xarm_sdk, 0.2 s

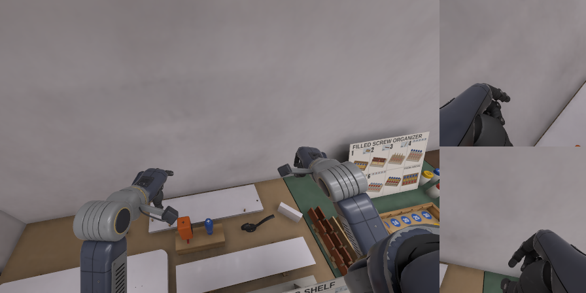R 440 -346 1214, 24 -8 -97, 91 -33 25, 9, tips 15 30 125, 15 64 125, 6 44 74, -10 40 66, -21 40 59. L 442 77 1212, 24 -8 -97, -91 33 -25, 72, tips 15 12 123, 15 -105 124, 6 -44 74, -10 -40 66, -21 -39 60. Base. Camera 121 -25 1706, 68 -14 -72, -20 -98 0
right.set_servo_cartesian([439.6, -346.1, 1214.1, 165.3, -0.4, 70.1])
right.set_gripper_position(82)
right.move_thumb(14.8, 29.7, 124.6)
right.move_index(15.4, 64.1, 125.1)
right.move_middle(6.2, 43.8, 74.0)
right.move_ring(-9.7, 40.4, 65.6)
right.move_little(-21.4, 39.5, 59.2)
left.set_servo_cartesian([441.9, 76.8, 1212.4, -165.3, 0.1, -110.0])
left.set_gripper_position(636)
left.move_thumb(15.1, 12.3, 123.0)
left.move_index(15.1, -105.4, 123.7)
left.move_middle(6.0, -43.6, 74.5)
left.move_ring(-9.8, -40.1, 66.2)
left.move_little(-21.3, -38.9, 59.8)
base.move(0.0, 0.0, 0.0)

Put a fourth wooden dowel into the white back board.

right.set_servo_cartesian([435.8, -343.3, 1217.4, 165.1, -0.3, 70.1])
right.move_thumb(14.9, 30.0, 124.7)
right.move_index(14.9, 63.5, 125.1)
right.move_middle(6.1, 43.7, 74.1)
right.move_ring(-9.7, 40.4, 65.4)
right.move_little(-21.2, 39.5, 59.2)
left.set_servo_cartesian([437.6, 79.8, 1213.9, -165.2, 0.1, -109.9])
left.set_gripper_position(634)
left.move_thumb(15.1, 12.0, 123.1)
left.move_index(15.0, -105.7, 124.2)
left.move_middle(6.0, -43.9, 73.9)
left.move_ring(-9.9, -40.1, 65.9)
left.move_little(-21.1, -38.9, 59.8)
base.move(7.2, -5.2, 0.0)
